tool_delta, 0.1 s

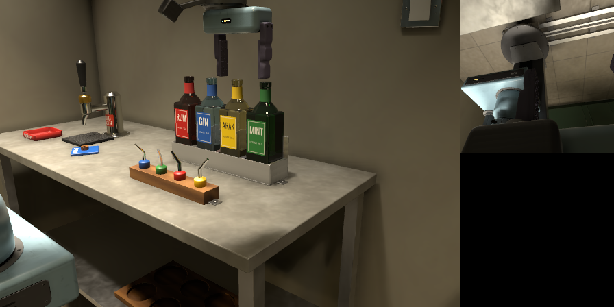R -9 40 617, 0 100 0, 74 0 -67, 72. Base. Camera 343, 0 28 96, 100 1 0

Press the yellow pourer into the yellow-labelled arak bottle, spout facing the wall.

R509483506500500502474 B500500500
